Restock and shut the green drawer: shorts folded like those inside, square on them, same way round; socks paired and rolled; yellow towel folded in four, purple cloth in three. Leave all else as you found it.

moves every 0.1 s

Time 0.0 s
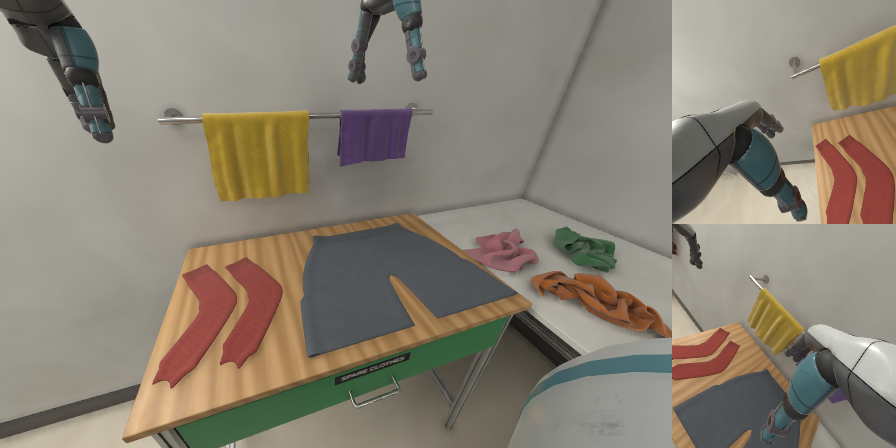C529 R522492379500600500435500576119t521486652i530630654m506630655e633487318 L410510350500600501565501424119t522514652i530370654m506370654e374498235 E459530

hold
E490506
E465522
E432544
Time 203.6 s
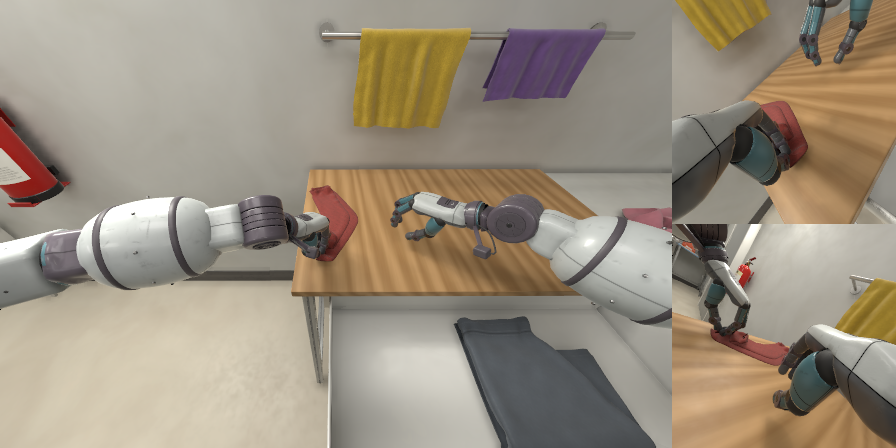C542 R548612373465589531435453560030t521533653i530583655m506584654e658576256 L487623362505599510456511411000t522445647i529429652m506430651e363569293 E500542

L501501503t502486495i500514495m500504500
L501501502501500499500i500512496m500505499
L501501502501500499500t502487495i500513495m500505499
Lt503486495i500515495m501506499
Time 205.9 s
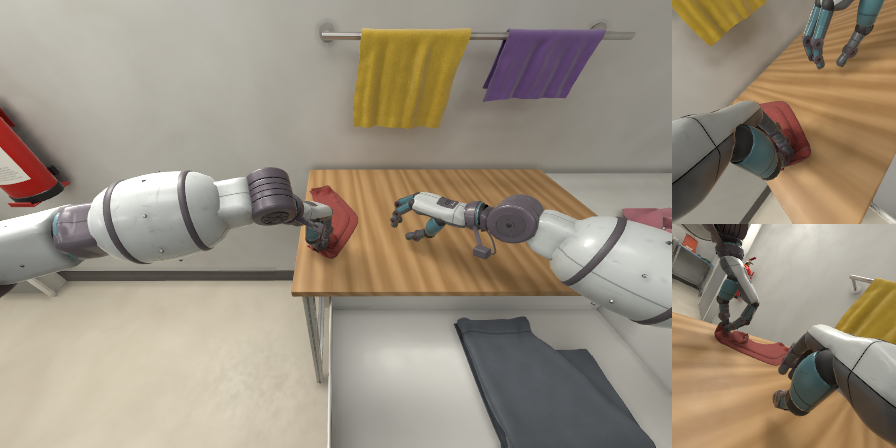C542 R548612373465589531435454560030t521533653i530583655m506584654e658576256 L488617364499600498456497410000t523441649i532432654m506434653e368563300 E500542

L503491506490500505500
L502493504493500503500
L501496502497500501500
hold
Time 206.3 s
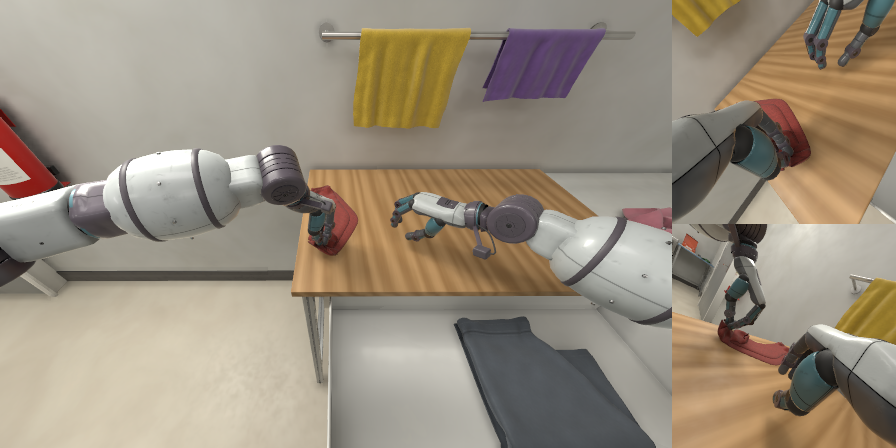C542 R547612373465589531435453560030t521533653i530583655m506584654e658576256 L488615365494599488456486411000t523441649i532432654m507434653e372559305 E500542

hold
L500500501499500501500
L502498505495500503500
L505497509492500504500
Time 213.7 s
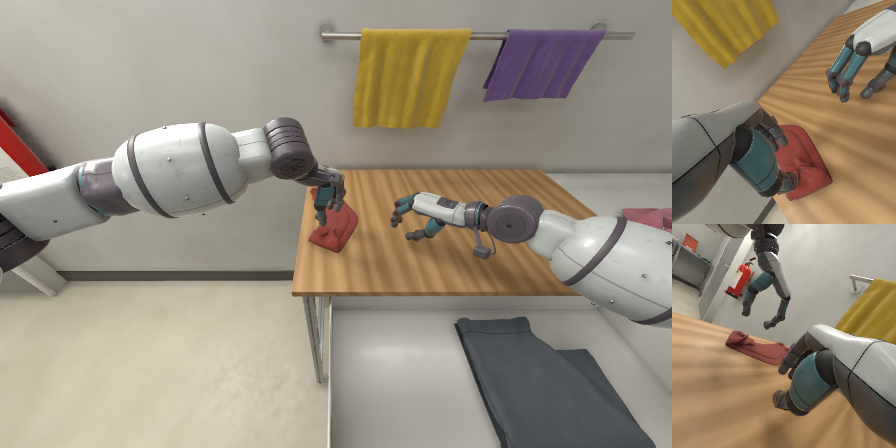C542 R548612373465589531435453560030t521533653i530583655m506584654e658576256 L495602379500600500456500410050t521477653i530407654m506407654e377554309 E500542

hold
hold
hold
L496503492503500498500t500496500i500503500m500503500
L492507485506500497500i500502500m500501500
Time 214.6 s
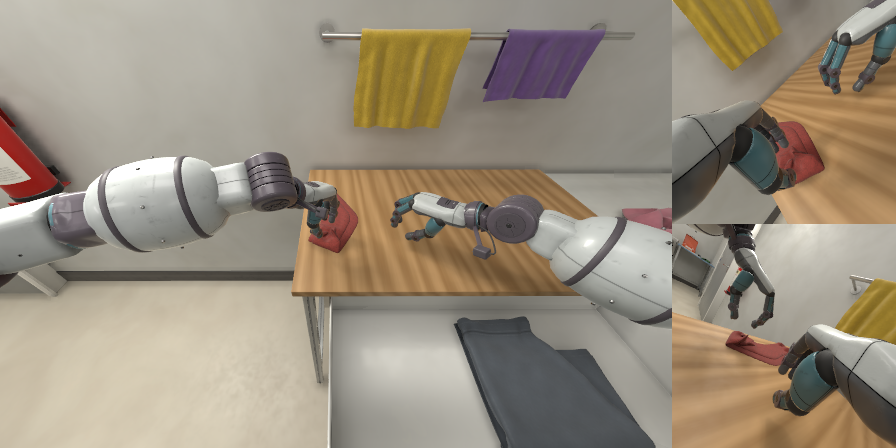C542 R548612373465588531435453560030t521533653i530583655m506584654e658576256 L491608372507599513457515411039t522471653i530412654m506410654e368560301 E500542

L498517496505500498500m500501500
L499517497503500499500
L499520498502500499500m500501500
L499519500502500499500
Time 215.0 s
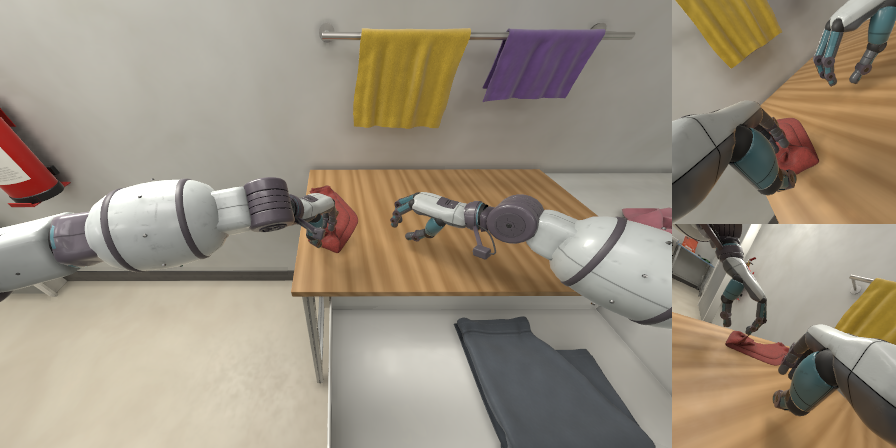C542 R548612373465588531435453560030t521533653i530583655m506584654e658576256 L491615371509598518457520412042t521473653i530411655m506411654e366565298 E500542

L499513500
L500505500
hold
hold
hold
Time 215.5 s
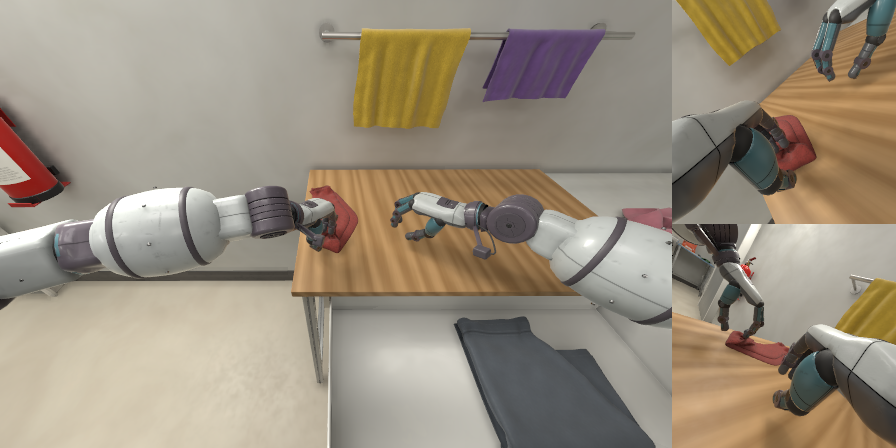C542 R548612373465589531435453560030t521533653i530583655m506584654e658576256 L491617371509598518457520412042t521473653i530411655m506411654e366568297 E500542

hold
hold
L501500501
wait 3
L500505499
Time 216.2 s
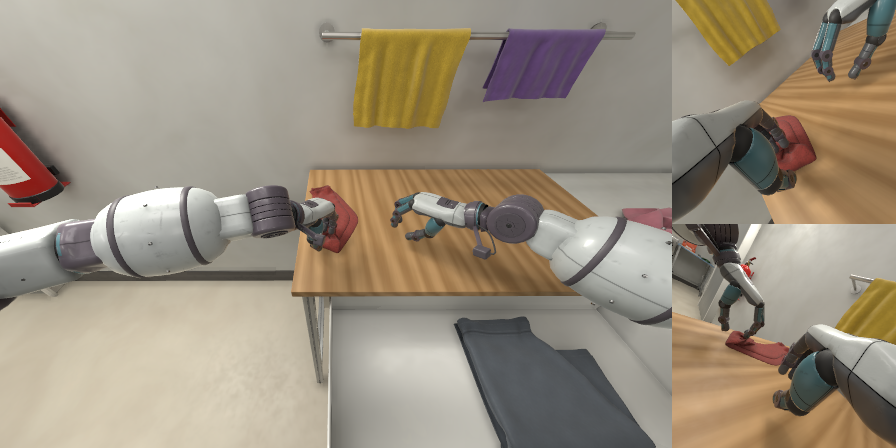C542 R548612373465589531435453560030t521533653i530583655m506584654e658576256 L491617371509598518457520412042t521473653i530411655m506411654e366568297 E500542

L500510499
L500511500
L500507501
L500504500
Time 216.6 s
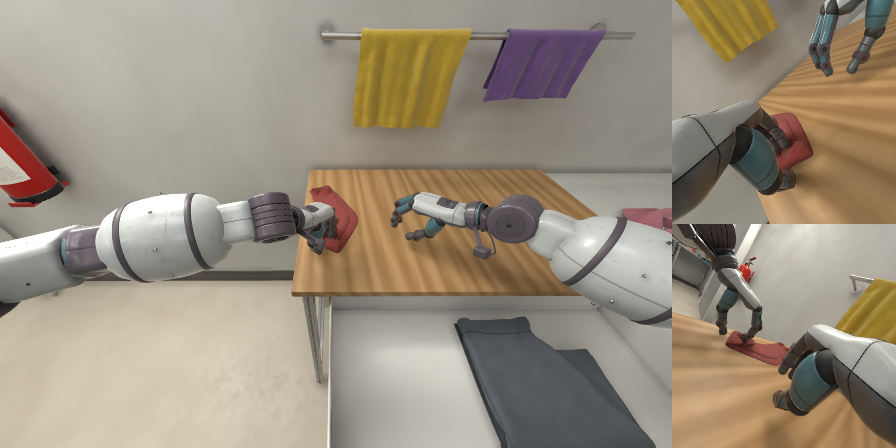C542 R548612373465589531435453560030t521533653i530583655m506584654e658576256 L491621371509598518457520412042t521473653i530411655m506411654e366570296 E500542

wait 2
L499503500
hold
L500503500i500500499
L500503500501500499500t500499500i500502499m500502500e499499499
L500503501503500498500t500498500i500503500m500501500
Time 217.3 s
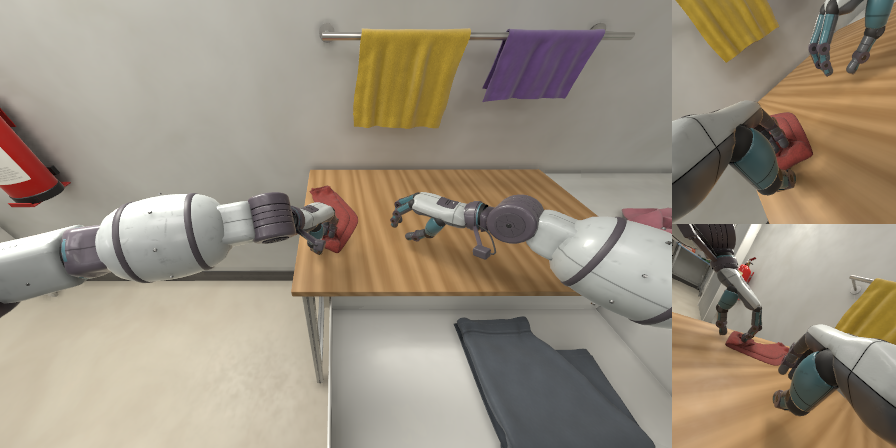C542 R548612373465588531435453560030t521533653i530583655m506584654e658576256 L491621371509598518457521412041t521473653i530411654m506411654e366569297 E500542

L500504501506500497500t501493499i500506499m500502499
L501504502506500497500t501483496i500511498m500505498
L501504502505500498500t502481495i500512497m500506498
L501503503504500498500t502478494i500514497m500508498
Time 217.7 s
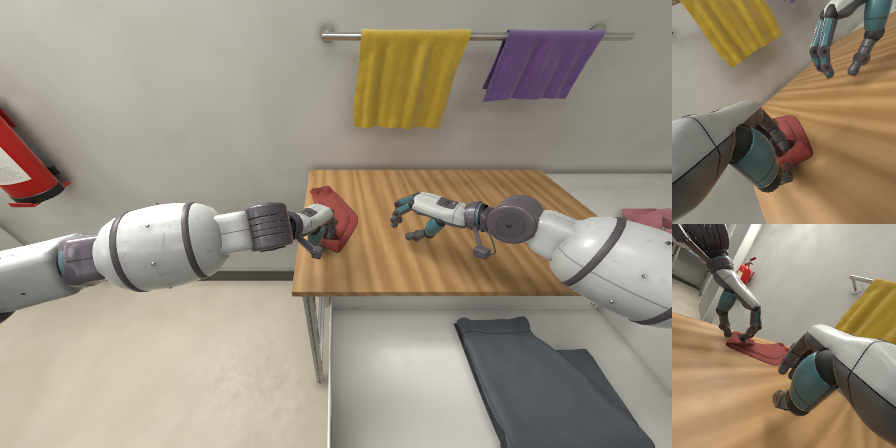C542 R548612373465589531435453560030t521533653i530583655m506584654e658576256 L491622372512596525458528414019t522459650i530422652m506416653e365572294 E500542

L501501502503500498500t502480494i500514496m500508498
L501500502503500499500t502484495i500512496m500508498
L501500502504500499500t501487496i499511497m500507499
L501501502503500498500i499512496m500506499
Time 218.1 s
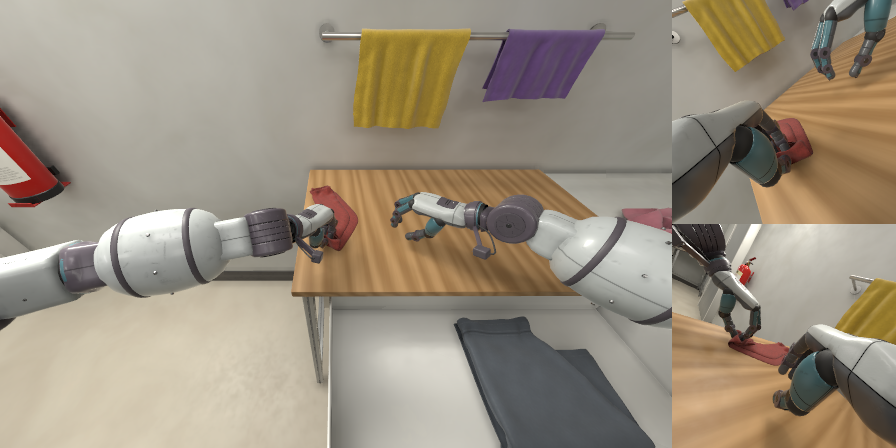C542 R548612373465588531435453560030t521533653i530583655m506584654e658576256 L492622373514594530458533415002t523448648i530427652m506424651e365574293 E500542

L501502502503500498500t501486495i499514496m501506500
L501501502503500499500
L501501502503500499500t502485494i500516495m500506499
L501500502503500498500t502484494i500516494m500506498
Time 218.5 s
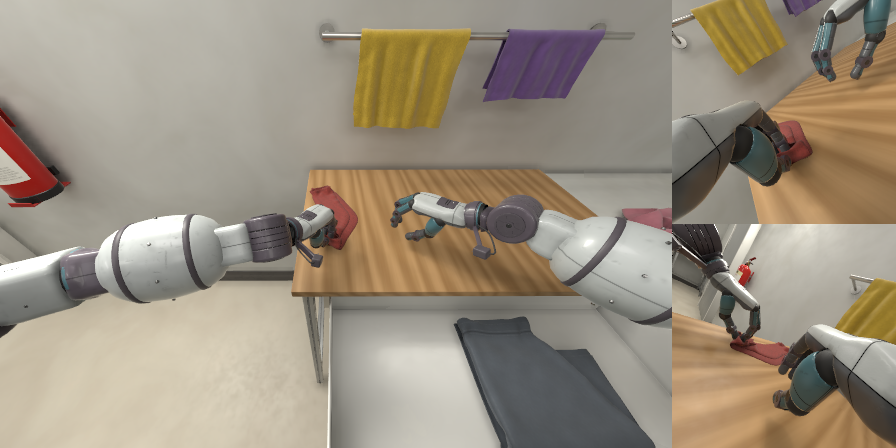C542 R548612373465589531435453560030t521533653i530583655m506584654e658576256 L493622374516593534459538417000t523448649i529427653m506427652e364577292 E500542

L501501502503500498500t502482493i500517494m500506498
L501501502504500498500t502481493i499518494m500506498
L501501502504500499500t502480492i499519493m500507498
L500502501503500499500
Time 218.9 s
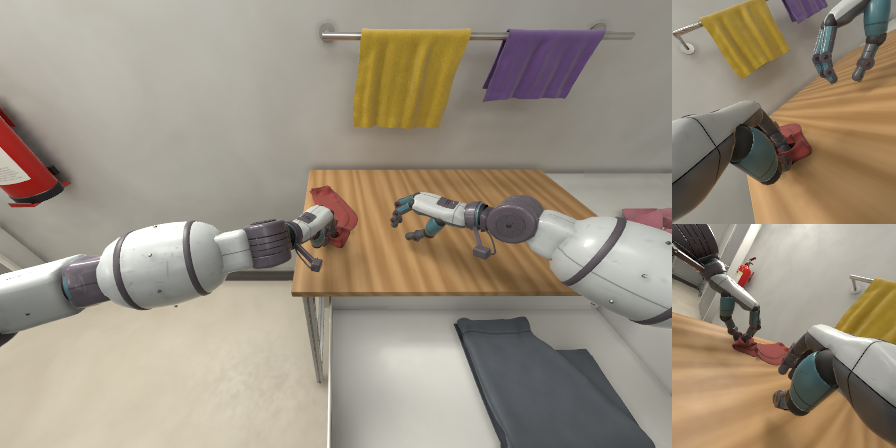C542 R548612373465589531435453560030t521533653i530583655m506584654e658576256 L493622375519590538460543419000t523448650i529428654m506430652e364579290 E500542

L500501500502500498500t502478491i500520492m501507498
L500501500502500499500
Li499521492m501507497
L500501500m500508497
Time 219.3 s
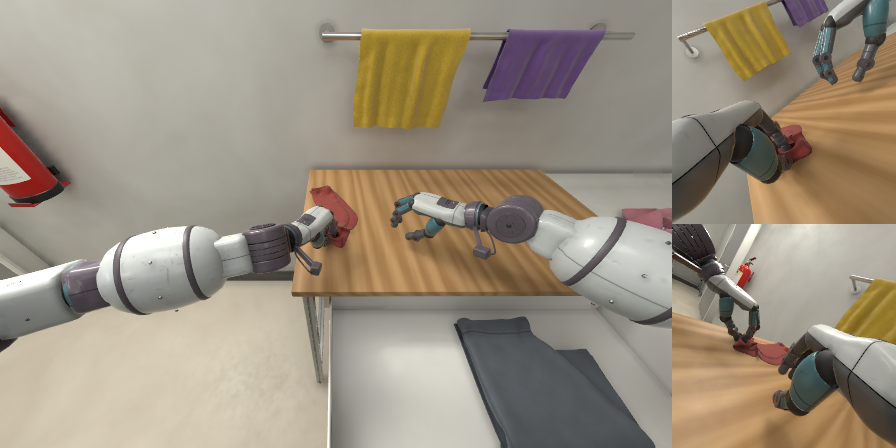C542 R548612373465589531435453560030t521533653i530583655m506584654e658576256 L493622375520589541461545420000t524448650i531428654m506430653e364581289 E500542

Lt501477490
Lt502477490i499522491
hold
Lt502476490m501508497
hold
L500499500499500500500i501523491m501508496
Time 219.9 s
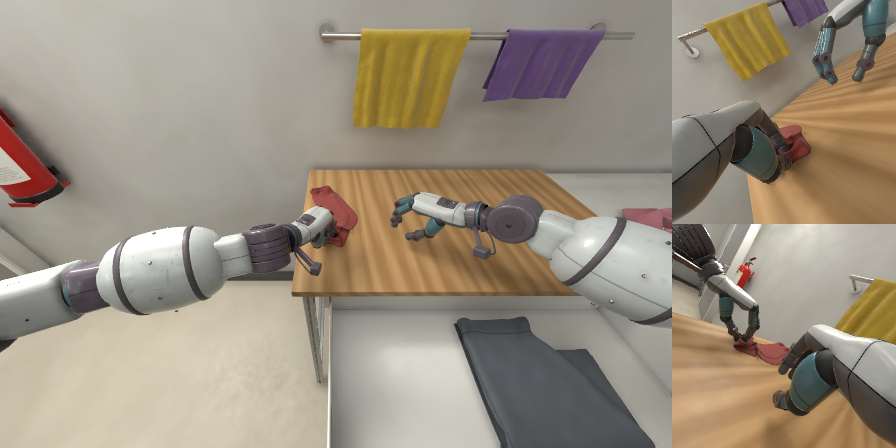C542 R548612373465589531435453560030t521533653i530583655m506584654e658576256 L493622375520589541461545420000t522448651i528428655m506431654e364581289 E500542

L499494498497500501500t503476489
L498490497495500502500m501509496e499483508
L499488497494500503500t502475489
L500489499492500504500
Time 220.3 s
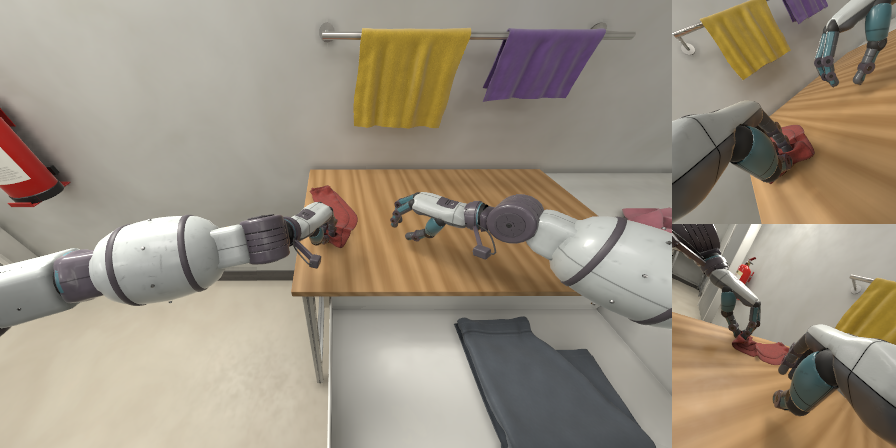C542 R548612373465589531435454560030t521533653i530583655m506584654e658576256 L492618374518592535460540417000t524448651i532429655m506433653e364575291 E500542

L501489502488500506500i497523491
L502489505484500508500i497523490
L503490507483500509500t501474488
L504491508482500509500i496523490m500507497e521471527
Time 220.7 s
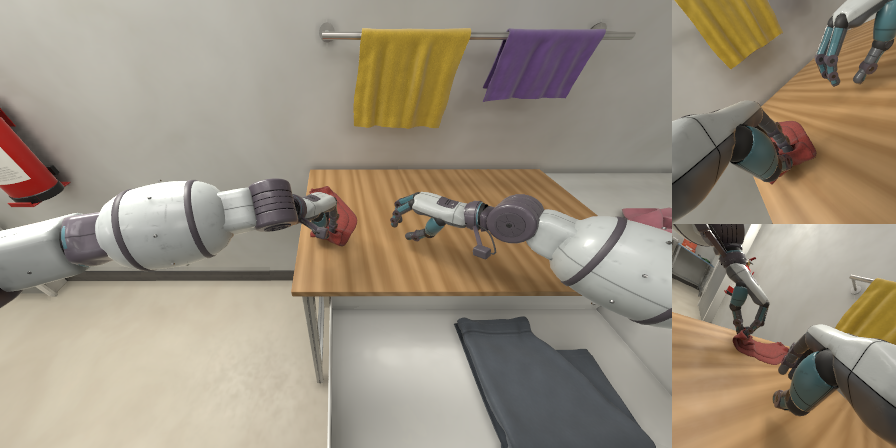C542 R548612373466589531435453560030t521533653i530583655m506584654e658576256 L492615374508598516457518412000t524449652i533430655m506434653e369565300 E500542

L505490509482500508500e524472527
L504491508486500507500
L502496504
L501499501498500501500t503473488
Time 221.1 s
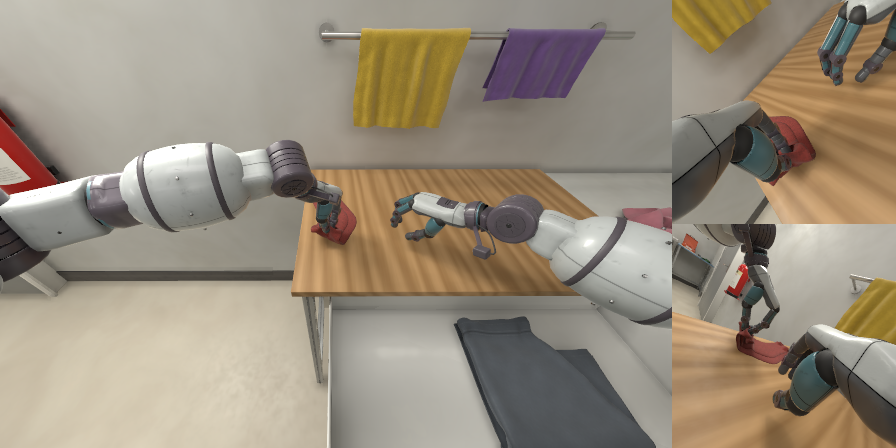C542 R547612373465589531435453560030t521533653i530583655m506584654e658576256 L494612376498600497456497410000t522449651i529429655m506435653e376557308 E500542

Li500524490
hold
Lm501507497
L500500500
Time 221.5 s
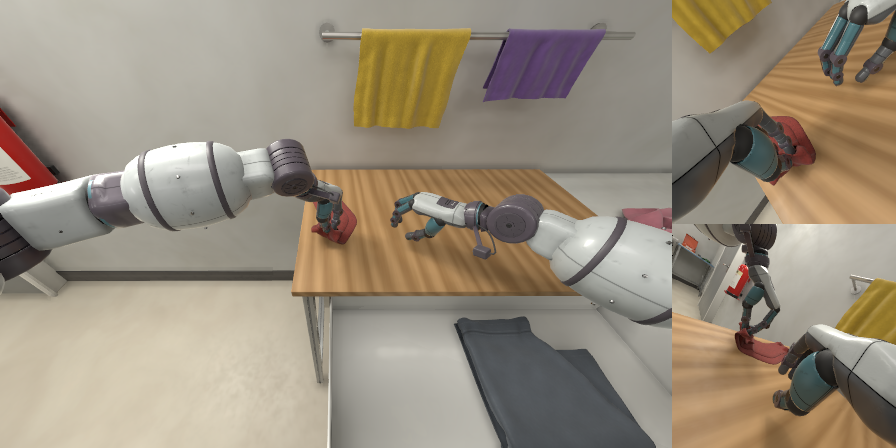C542 R548612373465589531435453560030t521533653i530583655m506584654e658576256 L494612377499600497456496410000t523448652i536433654m506435653e376557308 E500542

Li493520491
hold
L501498503496500502500
L503496507492500504500t503472488
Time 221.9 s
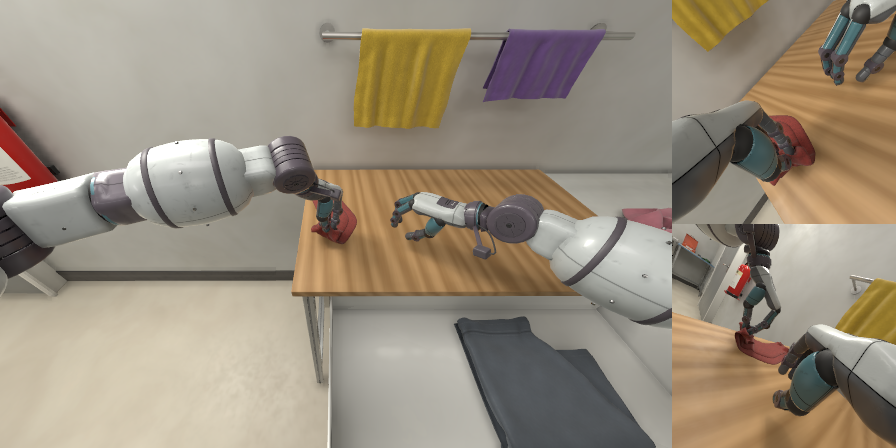C542 R548612373466589531435454560030t521533653i530583655m506584654e658576256 L494611377497600493456492410000t522448652i535432655m506434653e378557309 E500542

L505495509489500505500
L506496510488500506500i494521491m500508496
L506496511489500506500
L505497511489500506500i495522490
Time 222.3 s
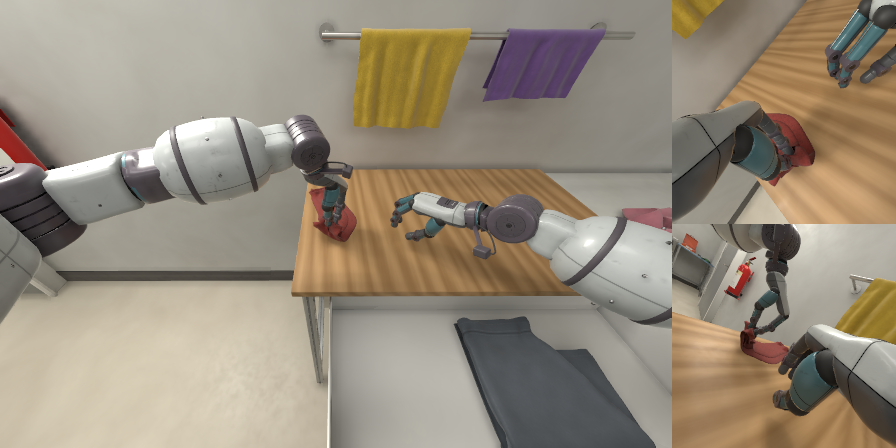C542 R548612373466589531435454560030t521533653i530583655m506584654e658576256 L496610381489597477458474413000t521448652i532431655m505434653e387553316 E500542

L505500511488500506500t504472487i497523490m501509496e528491516
L506501513488499506500e530490516
L507502514488499506500t504472487i491515493
L508502515488498506500
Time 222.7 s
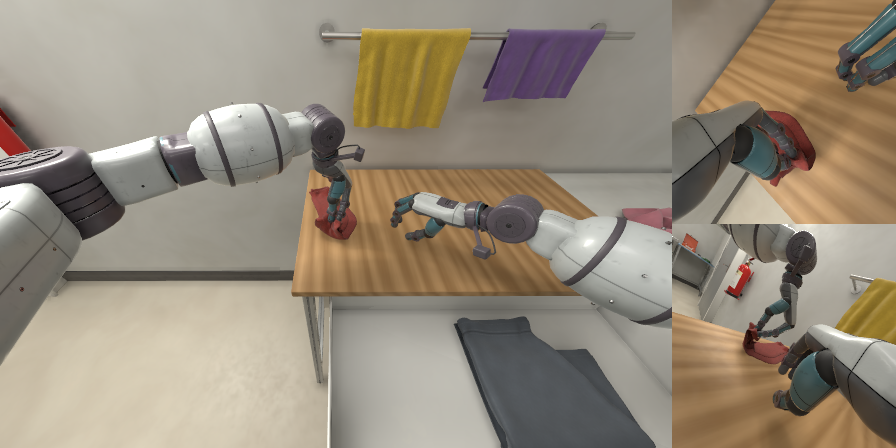C542 R548612373466589531435454560030t521533653i530583655m506584654e658576256 L498610385481589459462455419000t521447652i536437654m505433654e400550323 E500542

L508502515488498506500i491515493
L507503515488499506500i494518491
L506504513489499505500
L506505512492499504500t508473488i498521491
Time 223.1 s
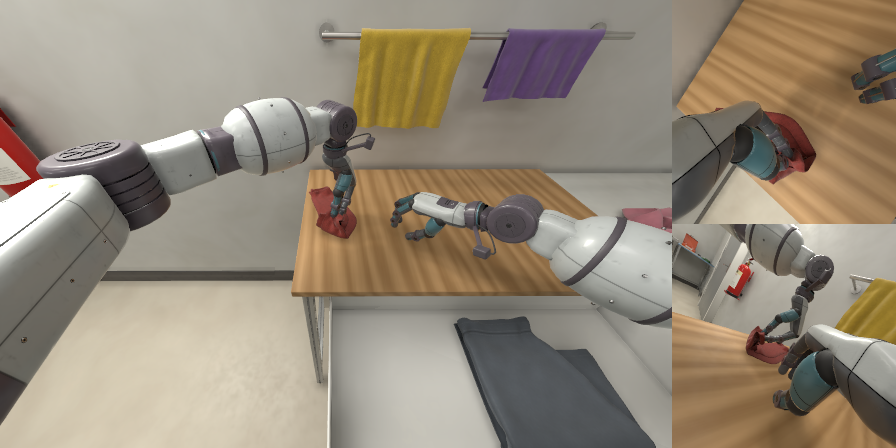C542 R547612373466589531435454560030t521533653i530583655m506584654e658576256 L501611391476579444468439428000t517446651i531434654m505431655e416549328 E500542

L505506511493499504500
L505507511494498504500
L505508511494498503500t508472487i498521490m502513494
L505508510494499503500
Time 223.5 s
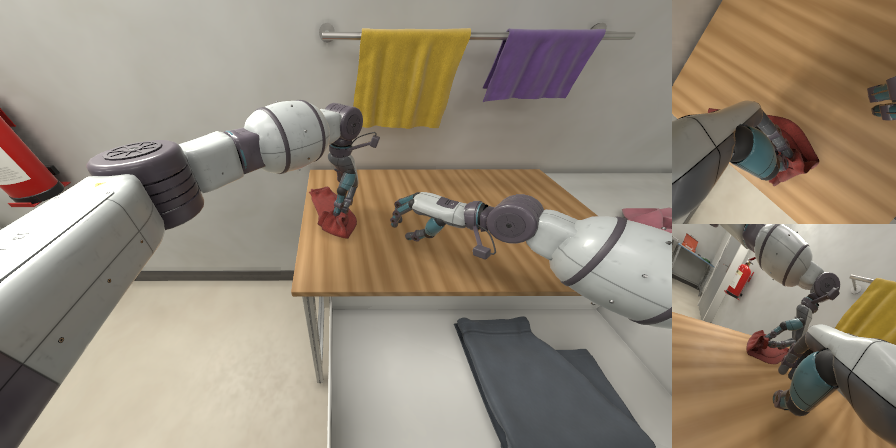C542 R548612373466589531435454560030t521533653i530583655m506584654e658576256 L503614395474572435472430434000t516447651i530435655m506431655e429551331 E500542

L503506506496500502500
L502502502498500501500
hold
hold
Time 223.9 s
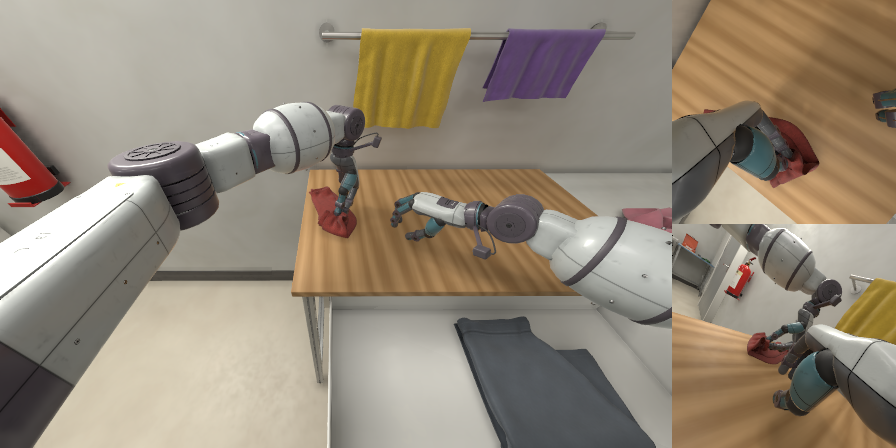C542 R548612373465589531435453560030t521533653i530583655m506584654e658576256 L503615396473569433474428436000t515447651i529435655m506431656e435551332 E500542

L500501502501500500500
L502503504
L503504505
L502504505500499500500
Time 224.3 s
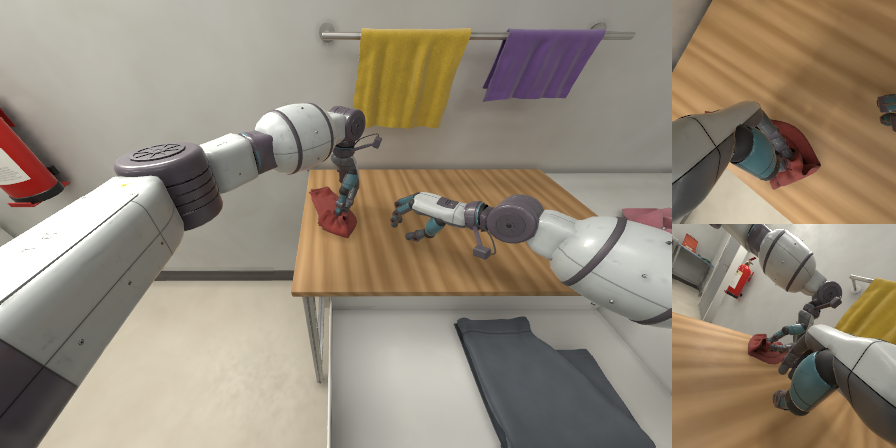C542 R548612373465589531435454560030t521533653i530583655m506584654e658576256 L504616398473569433474428436000t515447651i529435655m506431656e436552332 E500542

L502503505
L502503504
hold
hold
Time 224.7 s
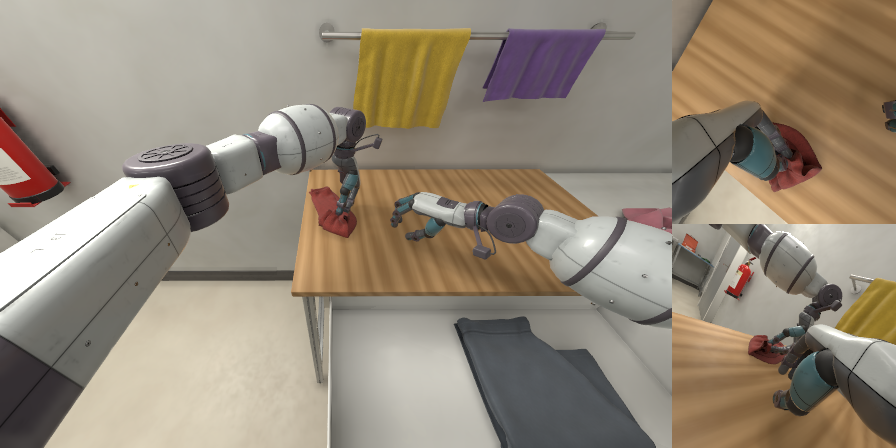C542 R548612373465589531435453560030t521533653i530583655m506584654e658576256 L505617399474569433474428436000t515447651i529435655m506431656e439552332 E500542

hold
L500500501500499500500t510472488i500521490
Lt508482493i500513494m500508495
Lt507501499i501498498m500498497
Lt506514502i500488500m500491499
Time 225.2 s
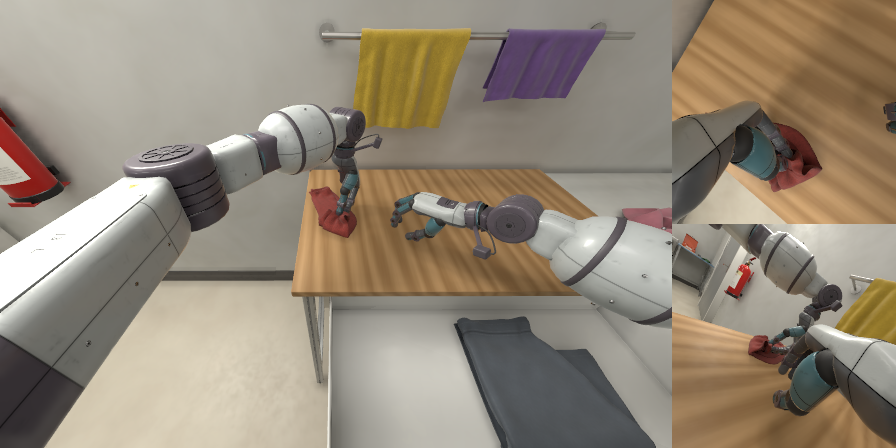C542 R548612373465589531435453560030t521533653i530583655m506584654e658576256 L505617399475569433475428435000t516447651i530434654m505429655e439552332 E500542

Lt506517502i500486500m500491499
Lt505517502i500487501m500491501
Lt501507500i500495500m500497500
Lt500501500
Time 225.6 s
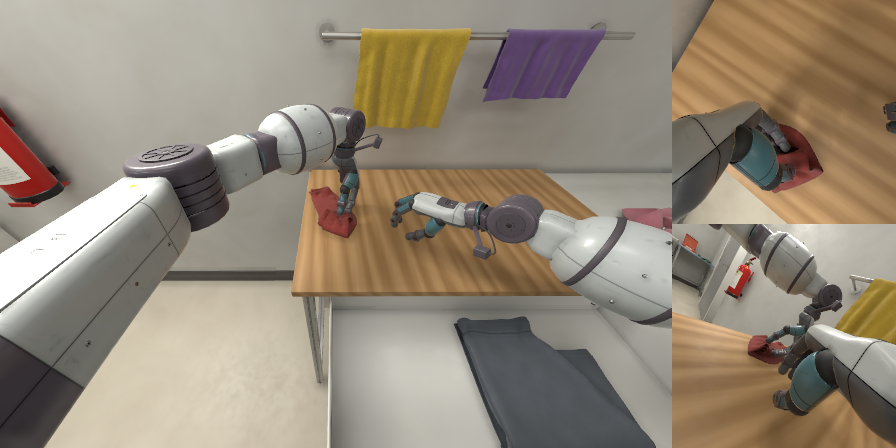C542 R548612373465589531435453560030t521533653i530583655m506584654e658576256 L505617399475569433475428435025t523465653i530419654m506420654e439552332 E500542

Li500502500m500501500
L500499500
hold
L501498501
L501498501
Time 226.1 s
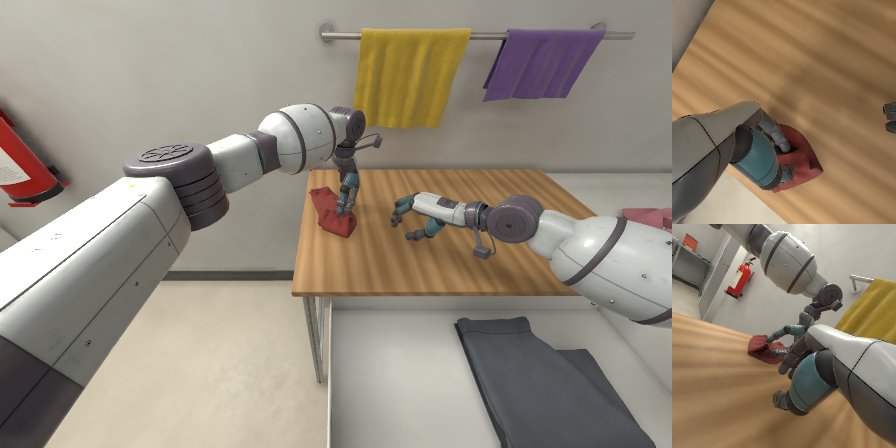C542 R548612373465589531435453560030t521533653i530583655m506584654e658576256 L505616399475569433475428435022t522464653i530421654m506420654e439552332 E500542

L501498501
L501497502501500500500t499502500i500497500m500498500
L502493505504500499500t499503500m500497500
L504490509507499498500e492490500
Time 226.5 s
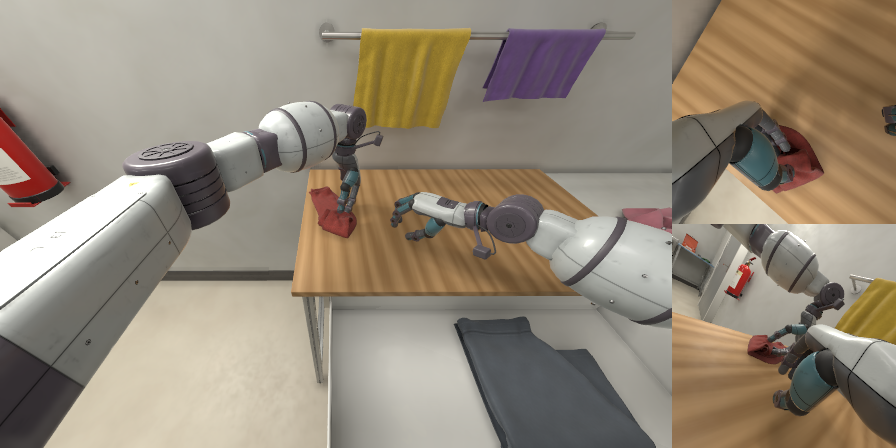C542 R548612373465589531435453560030t521533653i530583655m506584654e658576256 L505615400475571434475430434026t521465653i530419654m506419654e439551332 E500542

L504487510508499497500
L504485509509499496500t500502500i500498500m500498500
L502486504512498496500t500505500i500495500m500495500
L499486499516497495500t500508500i500492500m500492500
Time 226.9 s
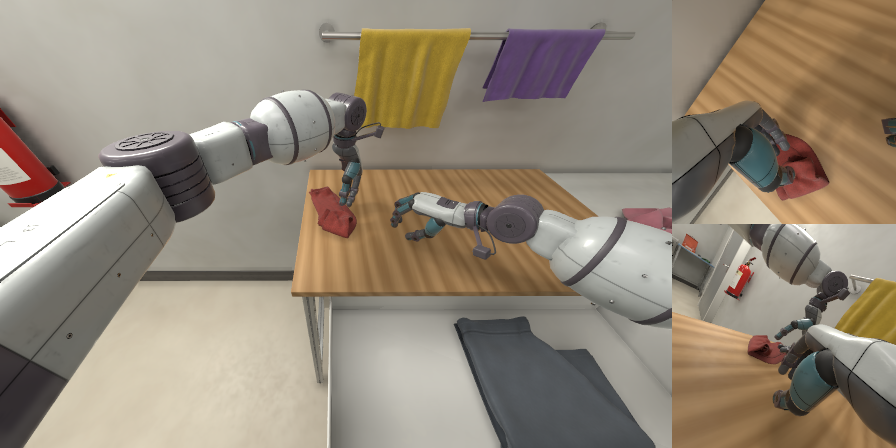C542 R547612373465588531435453560030t521533653i530583655m506584654e658576256 L507609404480581445473441424031t521468653i530416654m506416654e432547332 E500542

L496487494517497494500t500510500i500490500m500490500
L496487492517497494500t500511500i500489500m500489500
L496488490517497495500t500509500i500491500m500492500e457494489
L495488488516497495500i500495500e459494488
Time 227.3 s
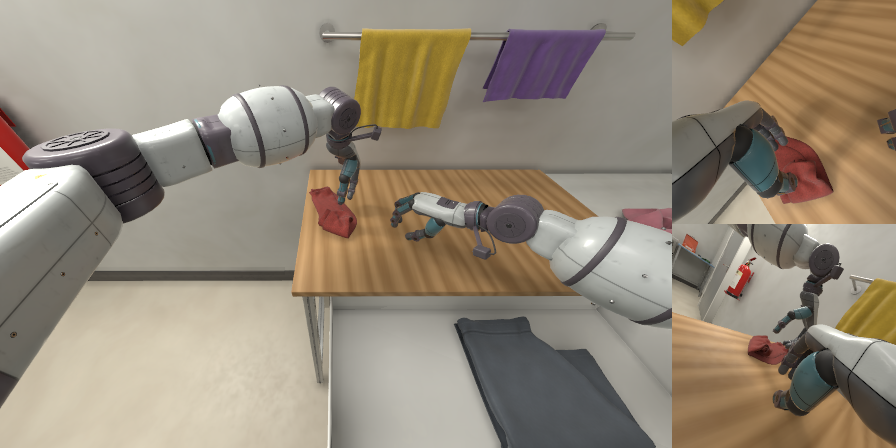C542 R548612373465588531435453560030t521533653i530583655m506584654e658576256 L506604402488594467473465410056t521480653i530404655m506403654e413545328 E500542

L493489485516498494500e457497485
L491489483516498494500
L489489479516497494500
L490490478515497495500
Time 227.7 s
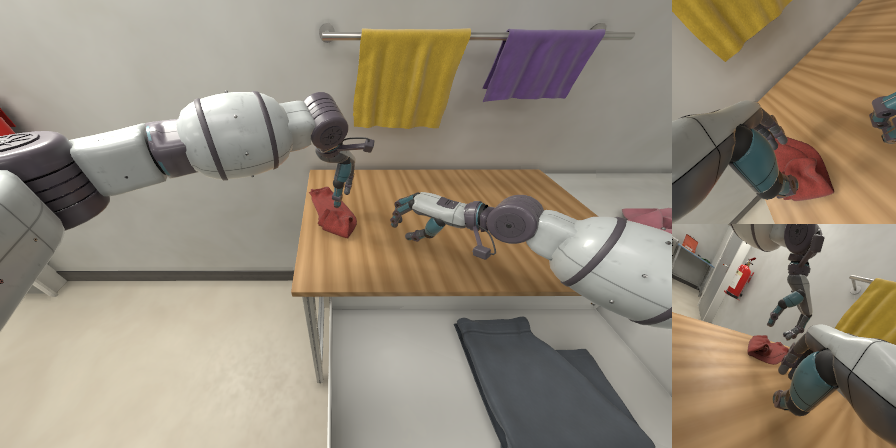C542 R548612373465588531435453560030t521533653i530583655m506584654e658576256 L503600396497600491474491404060t521482653i530402655m506402654e395544321 E500542

L494494485510498497500
hold
hold
hold
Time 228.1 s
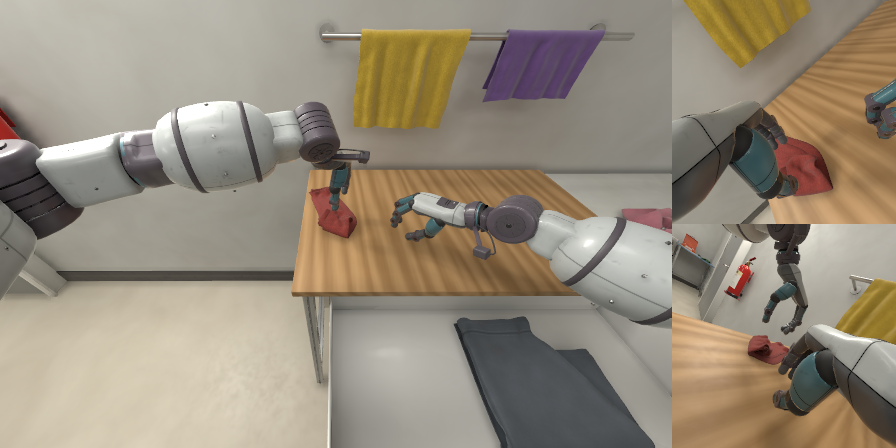C542 R548612373465588531435453560030t521533653i530583655m506584654e658576256 L502598393500600500476500403060t521482653i530402655m506402654e389545318 E500542

hold
hold
L499499499
hold
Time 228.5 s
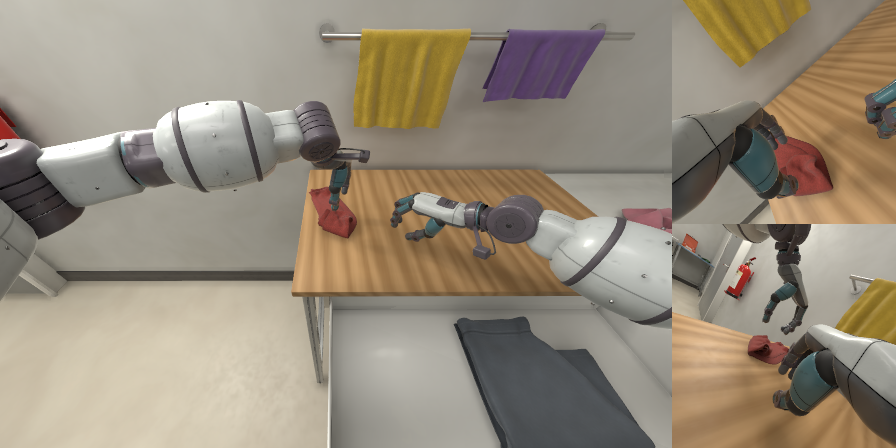C542 R548612373465589531435453560030t521533653i530583655m506584654e658576256 L502598393500600500476500403060t521482653i530402655m506402654e390545318 E500542

hold
hold
L496506493504504498500t500495500i500503500m500503500
L493512487508507497500t500494500i500505500m500505500
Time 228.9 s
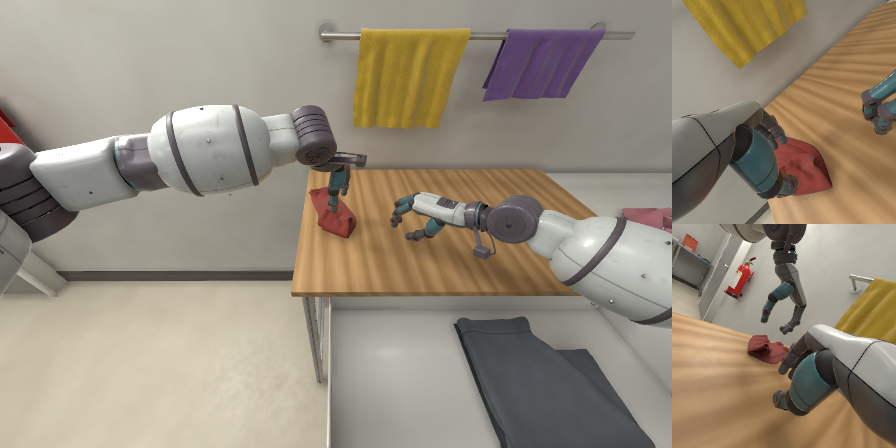C542 R547612373465588531435453560030t521533653i530583655m506584654e657576256 L500600391501600504473504404056t521480653i530403655m506403654e387546317 E500542

L491516485510509496500e472513482
L492516487511509496500t501497500i500502500m500501500
L494517490510509496500t501491499i500505499m500502499
L497518493509508496500t500501500i500501500m500501500
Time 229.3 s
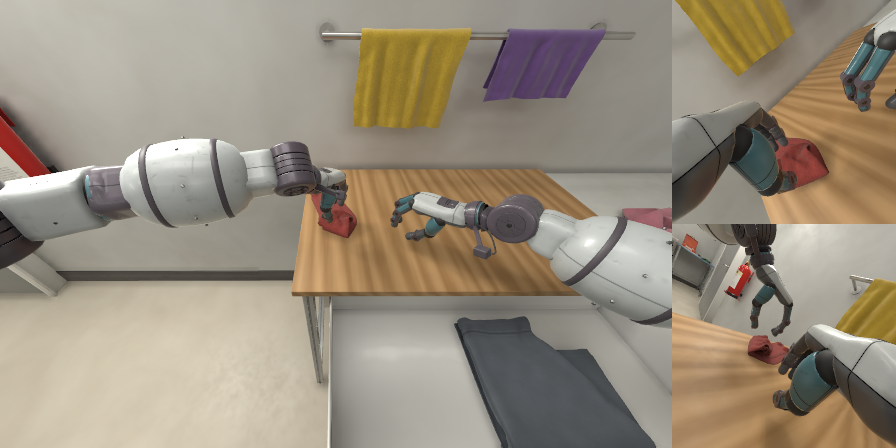C542 R548612373465588531435453560030t521533653i530583655m506584654e658576256 L498605387507598517462518409048t522475653i530407654m506406654e377552310 E500542

L498519496508505496500t500496500i500504500m500503500
L499519497506502497500t500504501i500499501m500500501
L500519498504500498500i500499500
L500518499504500498500t500503500e497514494
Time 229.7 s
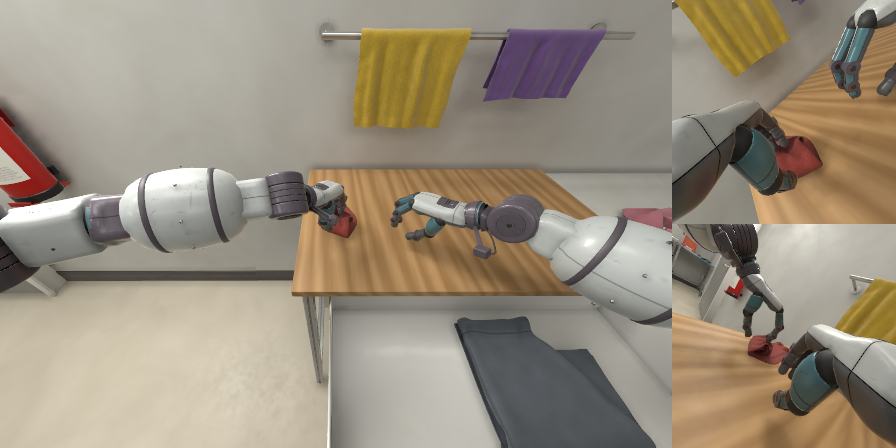C542 R548612373465589531435453560030t521533653i530583655m506584654e658576256 L498614386512596526459529413047t522475654i530408655m506408655e373560305 E500542

L499512499
L499504500
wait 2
L500500500
hold
L500501500
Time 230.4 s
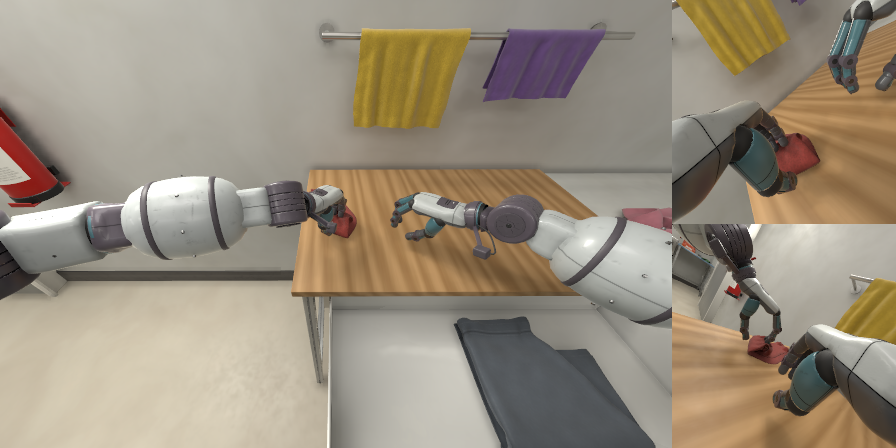C542 R548612373465589531435453560030t521533653i530583655m506584654e658576256 L498616386513595528459531414048t521476653i530408654m506407655e373563304 E500542

hold
hold
hold
L500503501
L500507500
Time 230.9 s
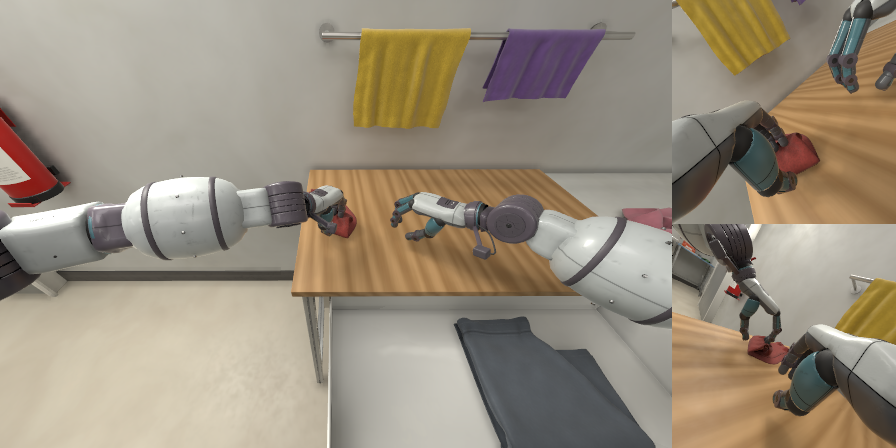C542 R548612373465589531435453560030t521533653i530583655m506584654e658576256 L498616386513595528459531414048t521476653i530408654m506407655e373563304 E500542

L500509500
L500507500
L500505500
L501505500
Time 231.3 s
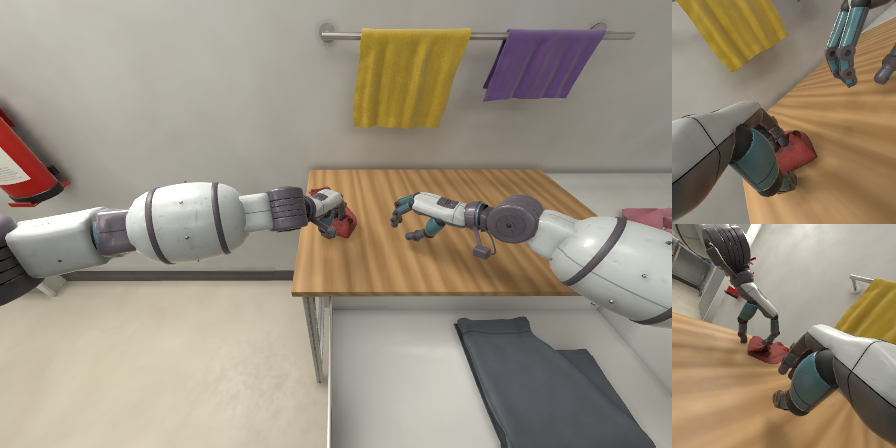C542 R548612373465589531435453560030t521533653i530583655m506584654e658576256 L498619386513595528459531414048t521476653i530408654m506407655e373565304 E500542

L501504500
L500504500
L500504500
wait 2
L501504501502500499500t500498500i500502500m500503499
